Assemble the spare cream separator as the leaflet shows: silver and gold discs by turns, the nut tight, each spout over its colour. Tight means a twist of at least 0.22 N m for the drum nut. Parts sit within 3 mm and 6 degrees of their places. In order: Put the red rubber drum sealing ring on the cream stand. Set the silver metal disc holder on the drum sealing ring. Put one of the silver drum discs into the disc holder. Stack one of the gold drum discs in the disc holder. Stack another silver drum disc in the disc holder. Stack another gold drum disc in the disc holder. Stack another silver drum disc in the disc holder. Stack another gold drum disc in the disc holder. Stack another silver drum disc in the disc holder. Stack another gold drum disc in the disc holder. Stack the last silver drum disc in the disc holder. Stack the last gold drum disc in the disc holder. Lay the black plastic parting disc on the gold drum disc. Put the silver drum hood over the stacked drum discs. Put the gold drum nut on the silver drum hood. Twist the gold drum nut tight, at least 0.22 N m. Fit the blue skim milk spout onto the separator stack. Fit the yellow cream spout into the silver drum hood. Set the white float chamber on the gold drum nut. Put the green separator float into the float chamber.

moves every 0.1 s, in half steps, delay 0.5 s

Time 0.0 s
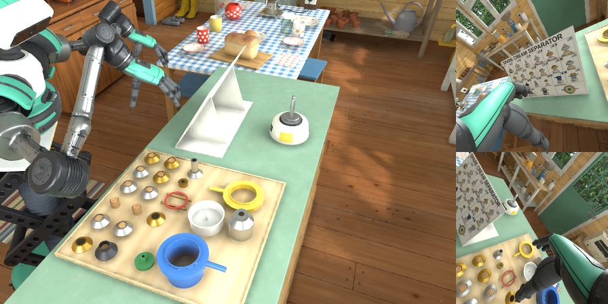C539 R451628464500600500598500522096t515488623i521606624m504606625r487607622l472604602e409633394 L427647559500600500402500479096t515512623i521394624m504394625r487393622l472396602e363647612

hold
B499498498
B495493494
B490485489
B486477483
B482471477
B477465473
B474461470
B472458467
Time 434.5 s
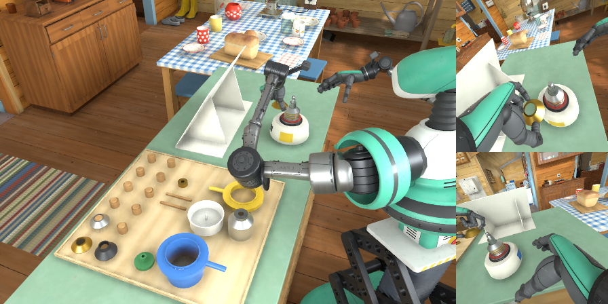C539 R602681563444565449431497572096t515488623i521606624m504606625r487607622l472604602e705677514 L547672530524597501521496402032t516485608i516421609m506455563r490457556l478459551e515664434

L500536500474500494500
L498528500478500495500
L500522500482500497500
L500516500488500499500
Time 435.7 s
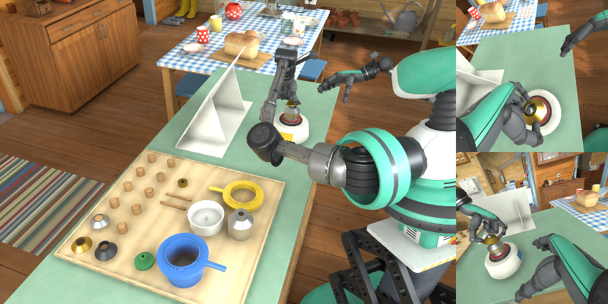C539 R602681563444565449431497572096t515488623i521606624m504606625r487607622l472604602e705677514 L562678543529591470516465408031t517484608i516421609m506455563r490457556l478459551e529661460

L500504498
L500506498
L500506498
L500504498504500502500
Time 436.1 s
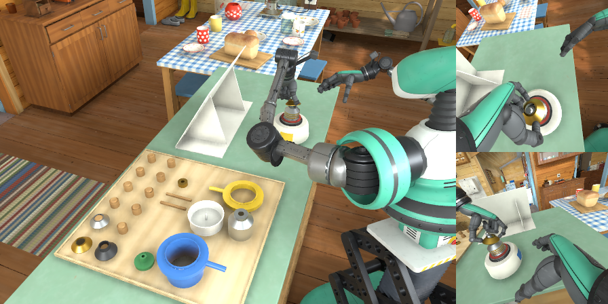C539 R603681563444565449431497572096t515488623i521606624m504606625r487607622l472604602e705677514 L562678543528592471516466407031t517484608i516421609m506455563r490457556l478459551e529661460

L502504496508500501500
L502502496516500503500
L500502498520502505500
L500502498524502504500
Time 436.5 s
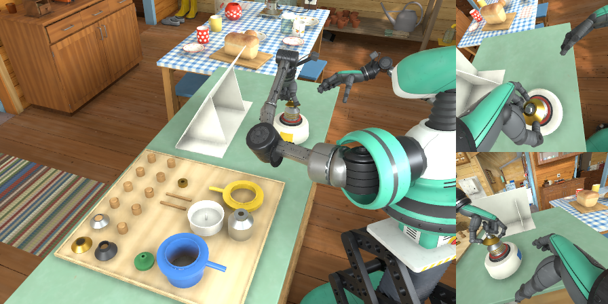C539 R603681563444565449431497572096t515488623i521606624m504606625r487607622l472604602e705677514 L562679543527592472516467407031t517484608i516421609m506455563r490457556l478459551e529662460

L500504498524500502500
L500504498522500503500
L500504500518500503500
L502506500514500503500
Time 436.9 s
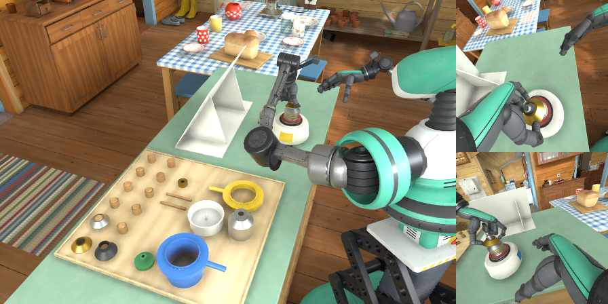C539 R603681563444565449431497572096t515488623i521606624m504606625r487607622l472604602e705677514 L562680542525595479517474405031t517484608i516421609m506455563r490457556l478459551e527663457

L502506500512500501500
L500502500
hold
L500500500
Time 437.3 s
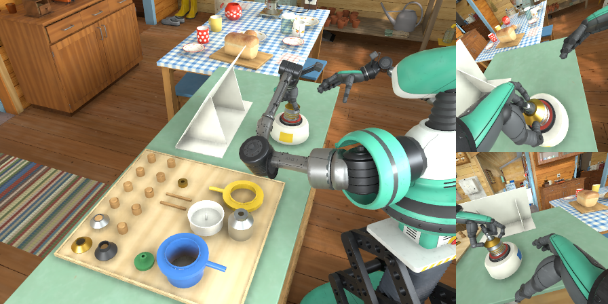C539 R602681563444565449431497572096t515488623i521606624m504606625r487607622l472604602e705677514 L562681543523597494517490402031t517484608i516421609m506455563r490457556l478459551e523667451

hold
hold
hold
L500500500500500498500
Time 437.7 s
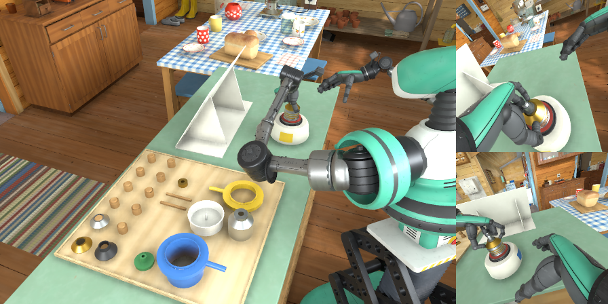C539 R602681563444565449431497572096t515488623i521606624m504606625r487607622l472604602e705677514 L562682543522598501517497401031t517484608i516421609m506455563r490457556l478459551e522669447

L500502500502500494500e495498492
L500504500501500492500t498486496
L498504498501500492500
L500504498501500492500
L500502500502500494500
L500500500
hold
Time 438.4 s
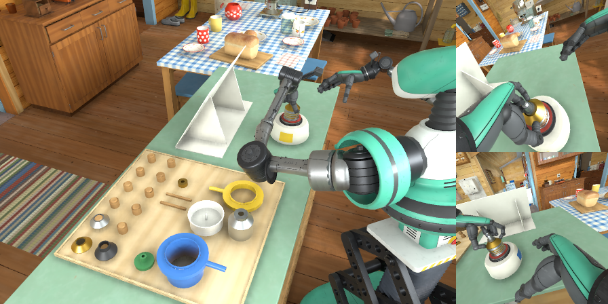C539 R603681563444565449431497572096t515488623i521606624m504606625r487607622l472604602e705677514 L562683543524597501517497401031t517484608i516421609m506455563r490457556l478459551e522669447

hold
Lt501490497i502511497
L500498500t500496499i500504499
L500496500t500501501i500500501
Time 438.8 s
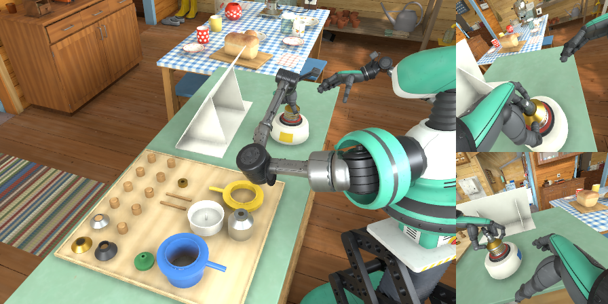C539 R603681563444565449431497572096t515488623i521606624m504606625r487607622l472604602e705677514 L562683543529596502516497401031t515484608i516421609m506455563r490457556l478459551e521670445

L500492500t499502502i499498502
L500488498t500502503i500497504
L502482498t500504505i500496505m500501503r500501502l500501501
L502478500i500498504m500501506r501503503l501503503
L500476500t500503503r500501505l501502505
